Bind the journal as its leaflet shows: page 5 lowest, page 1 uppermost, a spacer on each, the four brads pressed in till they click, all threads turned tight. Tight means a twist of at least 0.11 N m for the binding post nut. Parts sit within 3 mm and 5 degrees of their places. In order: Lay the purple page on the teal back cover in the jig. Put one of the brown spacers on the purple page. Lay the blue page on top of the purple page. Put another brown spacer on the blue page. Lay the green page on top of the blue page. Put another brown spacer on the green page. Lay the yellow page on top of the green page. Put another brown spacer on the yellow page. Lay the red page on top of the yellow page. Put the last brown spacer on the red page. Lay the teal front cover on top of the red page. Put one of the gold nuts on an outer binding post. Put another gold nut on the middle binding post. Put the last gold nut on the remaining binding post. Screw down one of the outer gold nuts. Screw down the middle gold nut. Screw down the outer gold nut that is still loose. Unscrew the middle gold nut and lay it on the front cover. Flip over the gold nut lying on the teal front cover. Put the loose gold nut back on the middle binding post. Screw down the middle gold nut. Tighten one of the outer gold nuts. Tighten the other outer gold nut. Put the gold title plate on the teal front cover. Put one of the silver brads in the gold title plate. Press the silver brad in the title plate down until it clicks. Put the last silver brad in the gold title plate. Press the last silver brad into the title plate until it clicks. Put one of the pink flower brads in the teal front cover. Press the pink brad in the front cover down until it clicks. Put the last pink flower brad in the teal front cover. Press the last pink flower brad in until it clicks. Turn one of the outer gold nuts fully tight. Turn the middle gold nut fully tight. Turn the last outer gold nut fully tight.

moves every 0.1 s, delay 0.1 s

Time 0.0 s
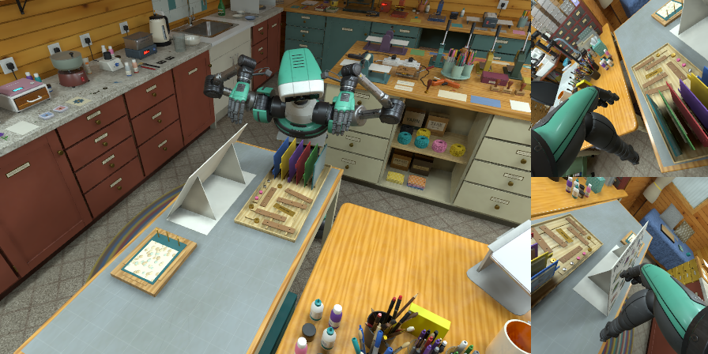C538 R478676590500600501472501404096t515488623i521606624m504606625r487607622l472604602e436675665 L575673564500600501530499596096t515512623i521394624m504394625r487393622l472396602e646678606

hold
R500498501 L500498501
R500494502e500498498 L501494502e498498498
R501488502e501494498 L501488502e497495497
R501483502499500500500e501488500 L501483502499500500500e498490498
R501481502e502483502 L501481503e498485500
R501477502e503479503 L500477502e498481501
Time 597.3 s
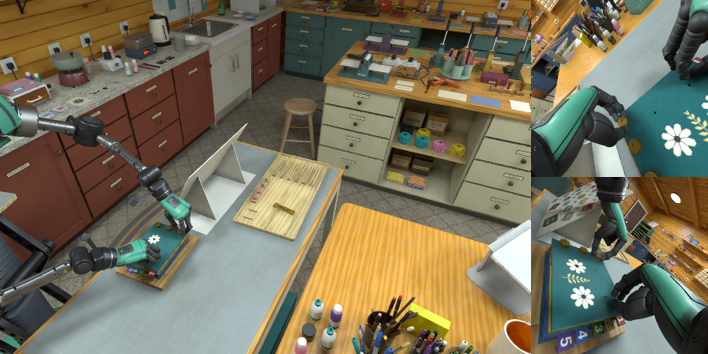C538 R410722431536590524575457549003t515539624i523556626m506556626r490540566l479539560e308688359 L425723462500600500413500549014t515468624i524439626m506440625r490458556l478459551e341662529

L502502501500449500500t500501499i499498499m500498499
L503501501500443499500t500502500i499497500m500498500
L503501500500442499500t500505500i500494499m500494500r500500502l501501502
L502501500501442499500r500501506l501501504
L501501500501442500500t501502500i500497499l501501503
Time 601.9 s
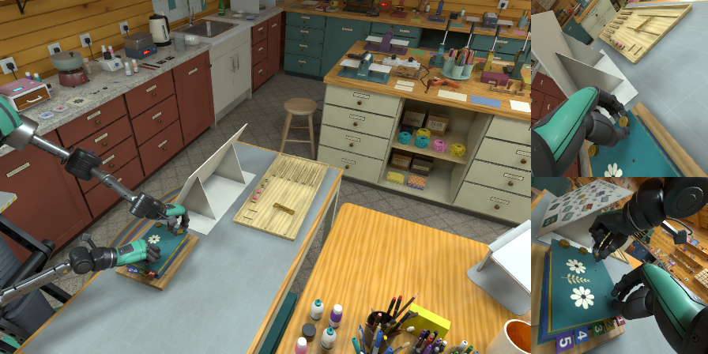C538 R410722431536590524575457549002t515539624i523556626m506556626r490540566l479539560e308688359 L425723462500600500440500420015t515469624i524438626m506440626r491460566l479461559e345676498

L503503501500539500500t501484495i499509497m500506497r499500497l501500497
L503503501500539501500t501482494i499510497m500507496r499500497l501499498
L504503501499539501500t501480493i498511497m500508496r500500497l501499498
L504503501499540501500t501479492i498511496m500509496r500500497l500500498
Rt499486503 L503503501500540500500t502478492r500500497l500500498e496486528
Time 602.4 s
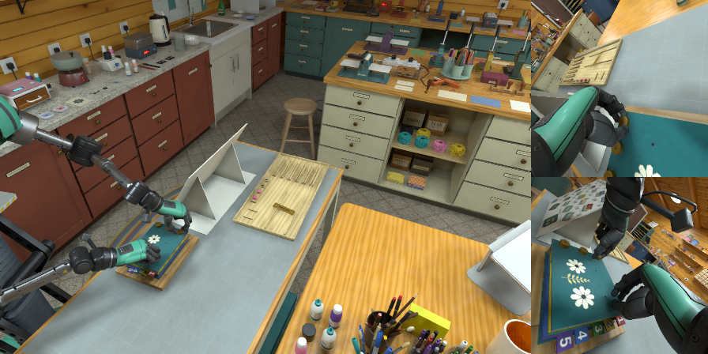C538 R410722431536590524575457549002t515539624i523556626m506556626r490540566l479539560e308688359 L425723462500600500403500475012t515467624i524439625m506441625r490460561l479460555e340674516

L503503501500540500500l500500498
L503504500500539501500m499509496r500499497l500499498
L503504500499537501500
L503504500499524501500
L503504500500511500500r500499499l500499499
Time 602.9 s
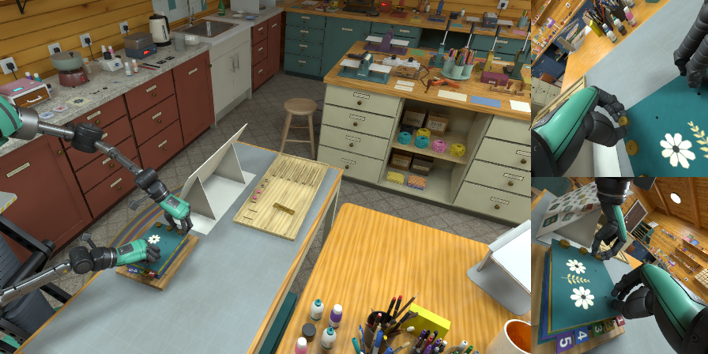C538 R410722431536590524575457549003t515539624i523556626m506556626r490540566l479539560e308688359 L425723462500600500409500541012t515467624i524439625m506441625r490459557l479459552e339667526

Rt499486502 L502504500500502500500
hold
Rt499485502 Lr499499499
L502503500500499501500t500488496i499506498m500504498r500499500
L502501500500498501500t500500501i500501500m500501500r500501500
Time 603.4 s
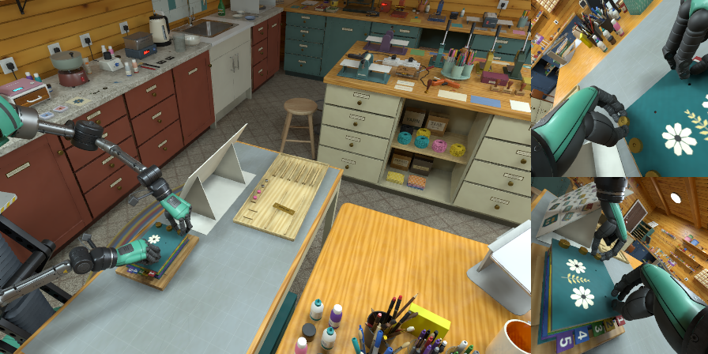C538 R410722431536590524575457549003t515538624i523556626m506556626r490540566l479539560e308688359 L425723462500600500413501549012t515467624i524439625m506441625r490458556l478458551e339666527

L502501500500486500500t500501500i500499500m500499500r500501500
L502501500500467500500t500501500i500498500m500499500
L502501500500451500500t501501499m500498499
Rt499487503 L503501500500444500500t501502500i500497500m500498500
L503501500501442499500t501505500i500496500m500493500r500500502l500501503e509518459
